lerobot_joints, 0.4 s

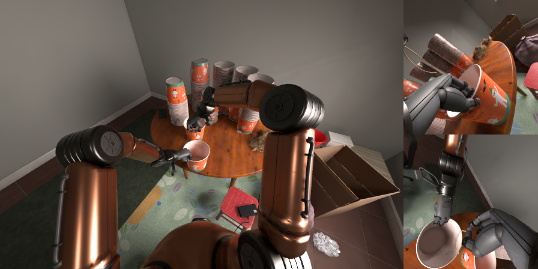R joints 4 33 10 88 0 45 -61, 534 -122 1036, -7 -12 -99, 47 87 -14, 0, tips 15 34 90, 16 43 91, 5 37 54, -9 36 48. L joints -13 57 -6 104 -77 -30 22, 498 -68 863, 11 -24 -96, -38 89 -27, 0, tips 13 -34 104, 18 -45 105, 3 -41 105, -11 -39 102. Torso joints 119. Camera 58 -22 1514, 67 -19 -71, -27 -96 0
{"right_j1.pos": 4.3, "right_j2.pos": 33.3, "right_j3.pos": 9.8, "right_j4.pos": 88.4, "right_j5.pos": -0.3, "right_j6.pos": 44.9, "right_j7.pos": -60.7, "right_grip.pos": 0, "right_thumb_x.pos": 14.8, "right_thumb_y.pos": 33.8, "right_thumb_z.pos": 90.3, "right_index_x.pos": 16.5, "right_index_y.pos": 43.0, "right_index_z.pos": 91.0, "right_middle_x.pos": 5.2, "right_middle_y.pos": 37.4, "right_middle_z.pos": 54.0, "right_ring_x.pos": -8.6, "right_ring_y.pos": 35.6, "right_ring_z.pos": 48.4, "left_j1.pos": -12.8, "left_j2.pos": 57.2, "left_j3.pos": -6.1, "left_j4.pos": 103.7, "left_j5.pos": -77.1, "left_j6.pos": -29.9, "left_j7.pos": 22.1, "left_grip.pos": 0, "left_thumb_x.pos": 13.0, "left_thumb_y.pos": -33.8, "left_thumb_z.pos": 104.4, "left_index_x.pos": 17.5, "left_index_y.pos": -44.8, "left_index_z.pos": 105.0, "left_middle_x.pos": 3.2, "left_middle_y.pos": -41.2, "left_middle_z.pos": 105.1, "left_ring_x.pos": -10.5, "left_ring_y.pos": -39.3, "left_ring_z.pos": 102.5, "t1.pos": 118.9}

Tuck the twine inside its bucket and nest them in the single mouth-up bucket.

{"right_j1.pos": 4.4, "right_j2.pos": 33.4, "right_j3.pos": 9.9, "right_j4.pos": 88.3, "right_j5.pos": -0.2, "right_j6.pos": 45.4, "right_j7.pos": -60.8, "right_grip.pos": 0, "right_thumb_x.pos": 15.4, "right_thumb_y.pos": 37.1, "right_thumb_z.pos": 88.5, "right_index_x.pos": 16.9, "right_index_y.pos": 39.7, "right_index_z.pos": 89.2, "right_middle_x.pos": 5.2, "right_middle_y.pos": 37.5, "right_middle_z.pos": 54.0, "right_ring_x.pos": -8.5, "right_ring_y.pos": 34.9, "right_ring_z.pos": 49.1, "left_j1.pos": -12.8, "left_j2.pos": 57.2, "left_j3.pos": -6.1, "left_j4.pos": 103.6, "left_j5.pos": -77.1, "left_j6.pos": -29.9, "left_j7.pos": 22.1, "left_grip.pos": 0, "left_thumb_x.pos": 12.2, "left_thumb_y.pos": -41.1, "left_thumb_z.pos": 102.0, "left_index_x.pos": 17.1, "left_index_y.pos": -39.1, "left_index_z.pos": 102.9, "left_middle_x.pos": 3.5, "left_middle_y.pos": -39.8, "left_middle_z.pos": 104.1, "left_ring_x.pos": -10.1, "left_ring_y.pos": -37.6, "left_ring_z.pos": 101.7, "t1.pos": 118.9}
